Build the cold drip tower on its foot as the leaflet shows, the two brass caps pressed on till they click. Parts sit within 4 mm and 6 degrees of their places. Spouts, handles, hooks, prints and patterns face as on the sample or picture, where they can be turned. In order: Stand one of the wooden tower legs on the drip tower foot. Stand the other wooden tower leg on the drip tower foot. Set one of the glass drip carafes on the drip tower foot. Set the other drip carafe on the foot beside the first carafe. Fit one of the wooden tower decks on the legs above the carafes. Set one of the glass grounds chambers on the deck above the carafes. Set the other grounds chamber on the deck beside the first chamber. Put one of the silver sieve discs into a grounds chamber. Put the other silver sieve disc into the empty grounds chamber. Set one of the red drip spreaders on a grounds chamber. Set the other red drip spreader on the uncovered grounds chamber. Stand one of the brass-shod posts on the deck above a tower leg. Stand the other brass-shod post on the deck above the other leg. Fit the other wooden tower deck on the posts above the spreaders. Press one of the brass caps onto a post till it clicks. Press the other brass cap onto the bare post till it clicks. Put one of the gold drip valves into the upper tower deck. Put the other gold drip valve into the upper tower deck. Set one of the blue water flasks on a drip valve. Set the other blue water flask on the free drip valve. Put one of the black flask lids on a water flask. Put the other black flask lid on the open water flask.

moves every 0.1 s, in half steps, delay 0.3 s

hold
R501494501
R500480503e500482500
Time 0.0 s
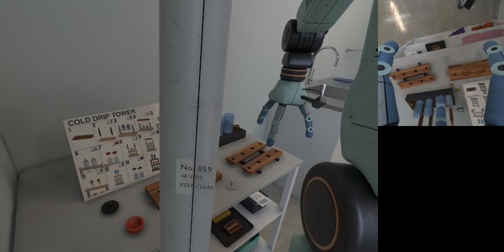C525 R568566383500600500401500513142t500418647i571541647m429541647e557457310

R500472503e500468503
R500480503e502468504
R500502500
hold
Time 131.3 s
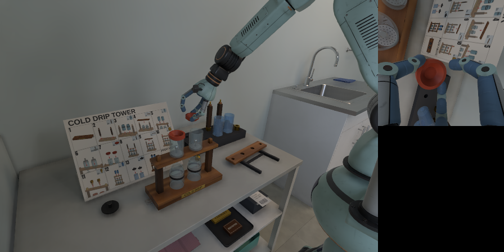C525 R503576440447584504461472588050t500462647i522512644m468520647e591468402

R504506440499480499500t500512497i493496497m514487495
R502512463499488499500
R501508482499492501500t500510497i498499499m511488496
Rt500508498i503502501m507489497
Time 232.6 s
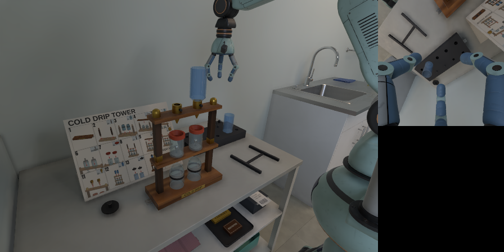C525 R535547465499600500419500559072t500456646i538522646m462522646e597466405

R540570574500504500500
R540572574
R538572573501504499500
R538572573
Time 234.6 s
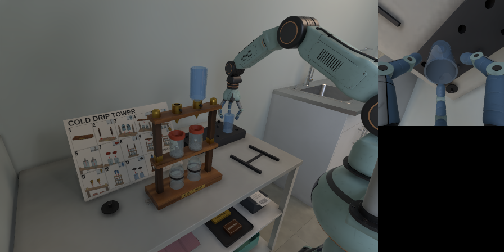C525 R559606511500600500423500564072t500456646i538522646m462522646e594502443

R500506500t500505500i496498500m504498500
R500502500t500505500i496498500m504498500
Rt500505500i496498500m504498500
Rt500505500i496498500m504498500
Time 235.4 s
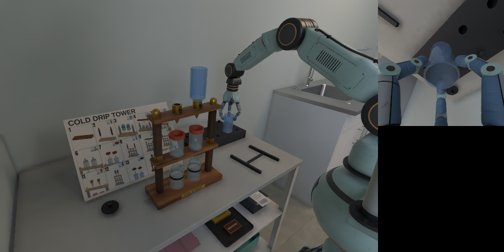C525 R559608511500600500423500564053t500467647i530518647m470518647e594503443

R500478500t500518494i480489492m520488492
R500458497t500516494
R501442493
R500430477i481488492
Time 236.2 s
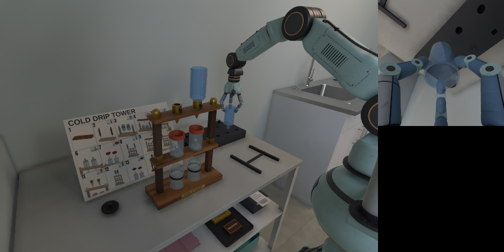C525 R559594507500600501423499564049t500468646i529517646m471517646e596495439

R494438414
R492440410
R492444410
R491444408
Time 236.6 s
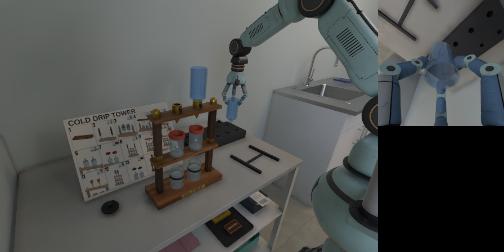C525 R558578490500600501423499564049t500468646i529517646m471517646e598479426

R488444405
R487448407
R484450407
R484450407
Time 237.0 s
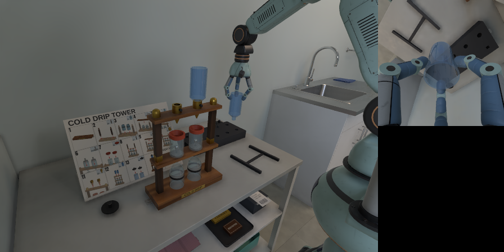C525 R556566470500600501423499564049t500468646i529517646m471517646e603466410

R481450407
R478452407
R474454409
R471452409
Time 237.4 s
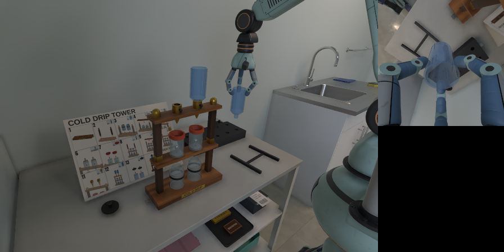C525 R553555450500600501423499564049t500468646i529517646m471517646e609458395

R466452409
R460454412
R454454415
R446454418
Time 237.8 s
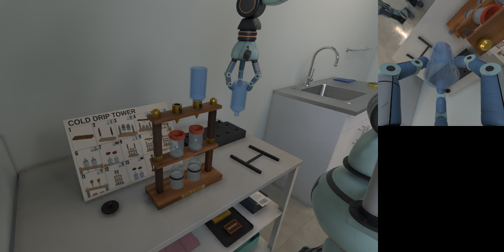C525 R547545430500600501423499564049t500468646i529517646m471517646e616454385

R439456422
R432458429
R422458437
R414458451
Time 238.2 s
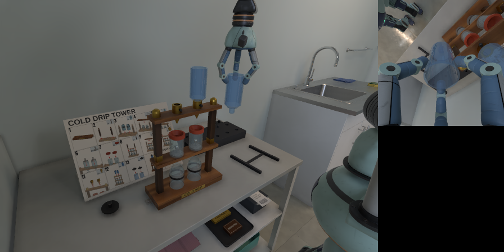C525 R537535411500600501423499564049t500468646i529517646m471517646e617453381

R407458467
R405460489
R403464509
R409476526
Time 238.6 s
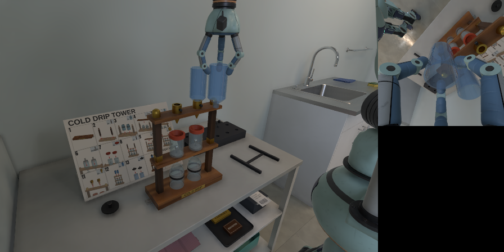C525 R520525399500600500423500564049t500468646i529517646m471517646e607455381

R419492538
R437502537
R460510528
R482508516t500515495i480489492m520488492
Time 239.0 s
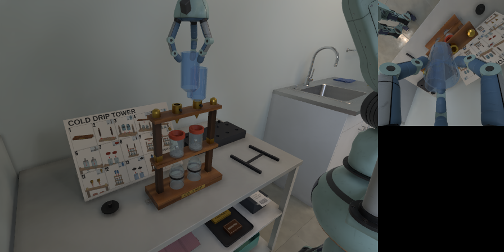C525 R500519401500600500423500564049t500468646i529517646m471517646e587464383

R493502507
R499500501
hold
hold
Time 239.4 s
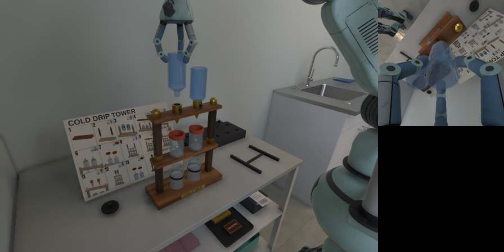C525 R492520406500600500423500564049t500468646i529517646m471517646e576473387

R501506499
R503518497
R503524497
R501526499
R501526499
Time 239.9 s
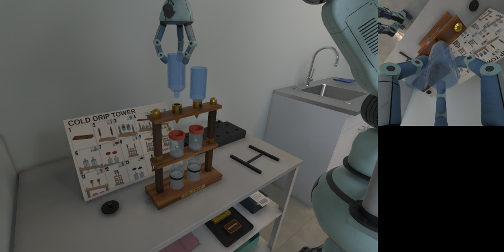C525 R492521406500600500423500564049t500468646i529517646m471517646e576473387

R500524500
R499522499
R499524499
R499526499
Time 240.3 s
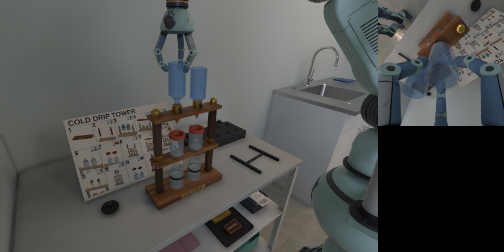C525 R493527406500600500423500564049t500468646i529517646m471517646e577472386

R500526500
R500520500500500500500
hold
hold
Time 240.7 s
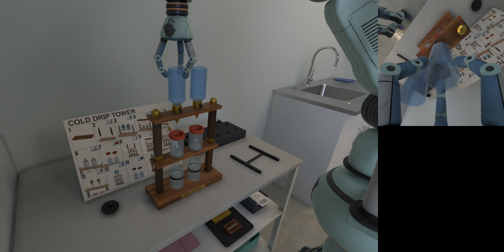C525 R493531406500600500423500564049t500468646i529517646m471517646e577471386

R500502500t500511497i486492495m514492495
R500496500500500500500t500503499i496498499m504497499
Rt500499500i501501500m499501500
R500498500t500497500i503502500m497502500
Rt500495500i504502500m496502500
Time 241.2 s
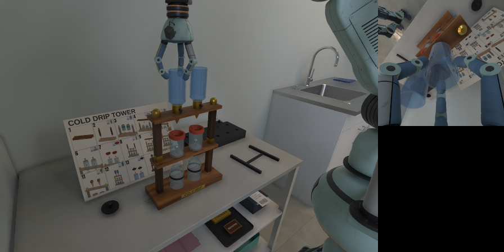C525 R493532406499600500423499564049t500468646i529517646m471517646e578471386

Rt500490500i508504500m493504500
Rt500492500i506503500m494503500
Rm496502500
R500498500
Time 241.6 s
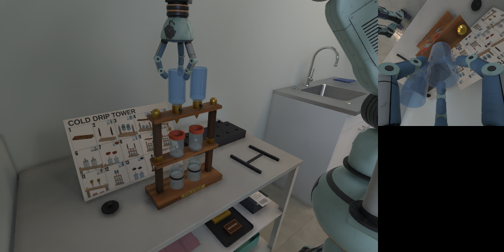C525 R493532406499600500423499564056t500465646i531519646m468519646e578471386

R500490500
R500478500
R497464500
R494456497500502500500t500502501i499499501m502499501
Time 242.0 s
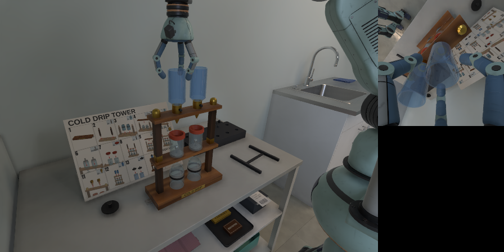C525 R493531406499600500423499564069t500457646i537522646m463521646e578471386

R477460492500506503500t500511501i490494501m510494501
R457472487500510506500t500512500m510494500
R439494480502514507500t500513500i489494500m511494500
R426516476502518510500t500509500i492495500m508495500
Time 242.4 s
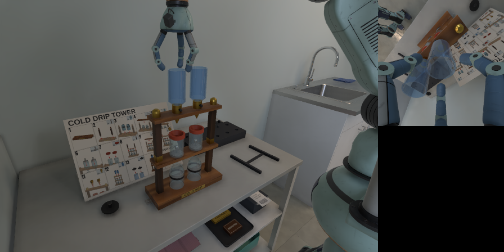C525 R492524406499600500424499565069t500457646i537522646m463521646e577472386

R420540473500520511500t500506499i493496498m507496498
R425560475500520511500t500505500i495497500m505497500
R432574476502520510500t500505498i494497498m506497498
R439582477502520513500t500500501i500500501m500500501
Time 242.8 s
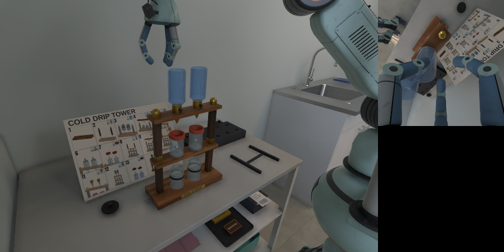C525 R480522402494600501431495572042t500472647i526515647m474515647e566481385

R449588478502520513500t500504499i495497498m505497498
R457592478500520511500t500499501i501500501m499500501
R460594478500518511500
R460598481502518513500i502501501m498501501
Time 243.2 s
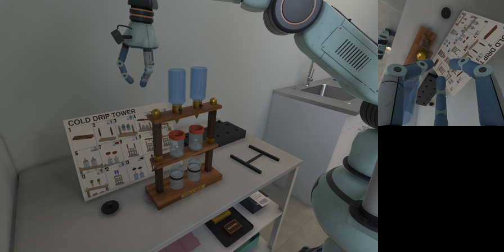C525 R464537396487599504443489582030t500477646i520512646m480512646e558491383

R466598481502520513500
R468598481500520511500
R470600482502520510500
R470600482502520510500
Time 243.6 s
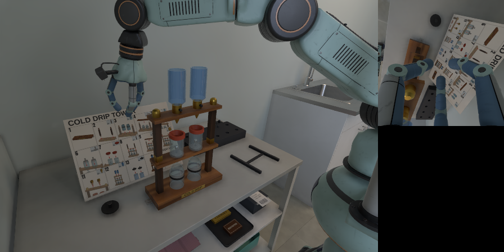C525 R455558392480598507457485589030t500477647i520512646m480511646e554495380

R471602481502520513500
R474600481502518513500
R476602482500518511500
R474604484500520511500
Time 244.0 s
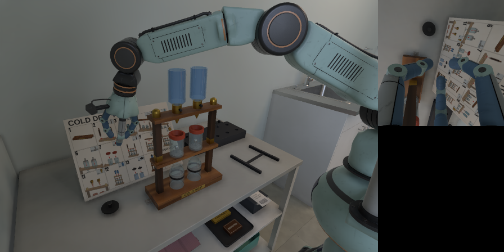C525 R448580388474596511472482594031t500476647i521512647m480512647e549503377

R476602485502520513500
R477600484503520511500
R481596485502518510500
R483588486500518511500
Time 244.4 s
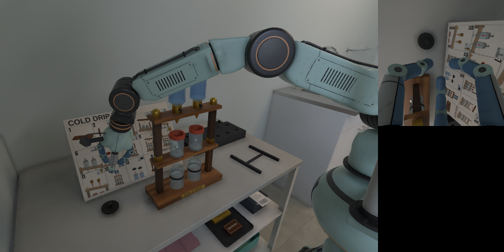C525 R442602384468594516488480597031t500476647i521512647m480512647e544515374

R487566490500514508500
R490548493500510506500
R494524497
hold
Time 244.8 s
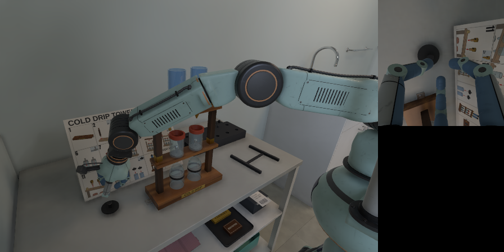C525 R438622381464591521504478598031t500476647i521512647m480512647e540531370

R500500500
hold
hold
R500506500
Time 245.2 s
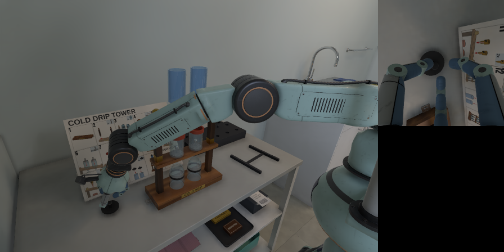C525 R436629380463590523509479597031t500476647i521512647m480512647e539538369

R500514500t500503500i498499500m502499500
R500524500t500505500i496498500m504498500
R500530500t500505500i496498500
R500530500t500505500i496498500m504498500
R500522500501500501500t500505500i496498500m504498500
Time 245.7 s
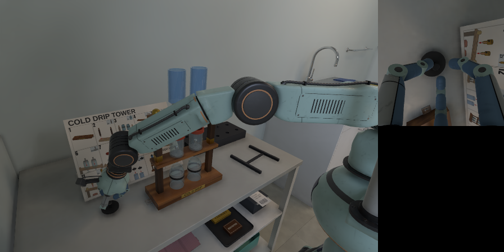C525 R436631380463590523509479597029t500478647i520511647m480511647e539539369

R500512500t500505500i496498500m504498500
R500504500t500505500i496497500m504497500
Rt500505500i496497500m505497500
Rt500499500i496497500m500499500
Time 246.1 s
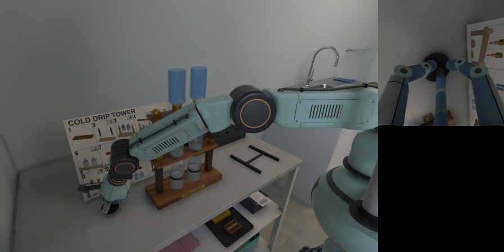C525 R436636380463590524509478597018t500485647i515509647m485509647e539544369

R500502500i495497499
Rt500505498i495498498m506496497
Rt500510496i491495494m511493494
R500490500t500514494i487493491m516490491
R499472501t500512494i487493492m514491492
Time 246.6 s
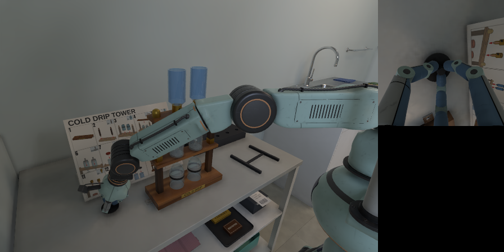C525 R436636380462590524509478597013t500486647i512506647m486508647e539544369

R502444504t500508496i491495495m511492494
R510424504
R517404508t500509496m512492494
R523396511
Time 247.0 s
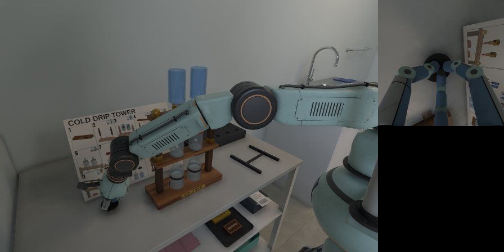C525 R436633380462590524509478597010t500488647i511506646m487508647e539542369

R526392514t500510495i489494494m514491492
R527392512t500511494i488493493m515490491
R529392514
R529396514
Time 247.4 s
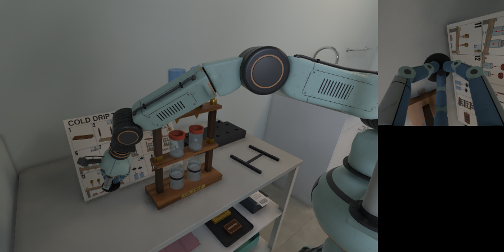C525 R440612382462589524509478597010t500488647i511506646m487508647e542522371

R526394514
R526394514i487494493
R526392514
R526392514
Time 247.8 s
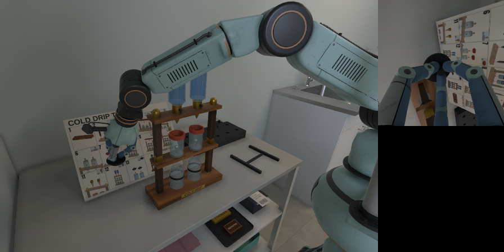C525 R446588385462589524509478597010t500488646i511506646m487508647e550502373

R524394512
R524392512
R524394512
R527392515
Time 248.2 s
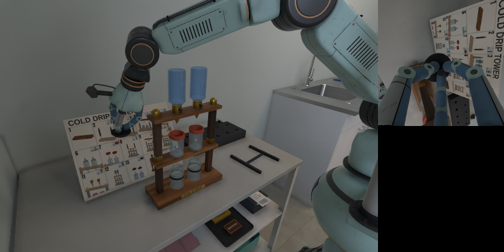C525 R452565388462589524509478597010t500488646i511506646m487508647e559488374

R536398518
R546402522
R556408526
R564414528
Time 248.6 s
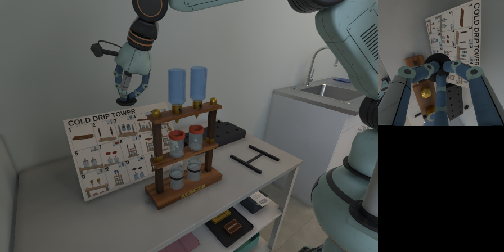C525 R458541391462590523509478597010t500488646i511506646m487508647e567478375

R574428532
R583440535
R584460536
R579484534
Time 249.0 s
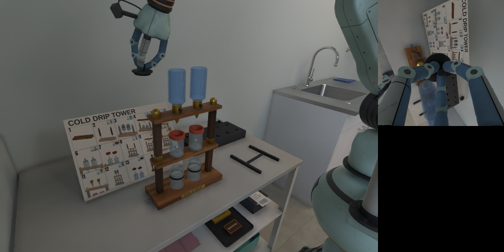C525 R471522397462589524509478597010t500488646i511506646m487508647e579468377

R563502527
R541512518
R521512509
Rm514489491
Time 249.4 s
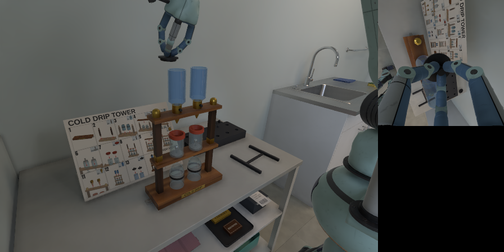C525 R488515405462589524509478597010t500488646i511506646m487508647e597459379

hold
hold
R499508499501500496500
R498518496503500491500
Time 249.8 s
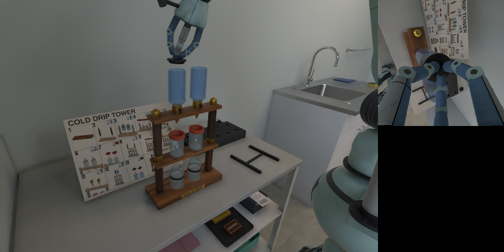C525 R492517406462590524509478597010t500488646i511506646m487508647e602457379

R496522496503500491500
R497522497501500493500
R500520497
R500516497
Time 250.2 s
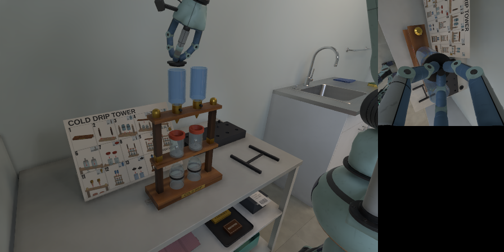C525 R492519406466591525508476597010t500488646i511506646m487508647e600458379

R500508500
hold
R500502500
hold
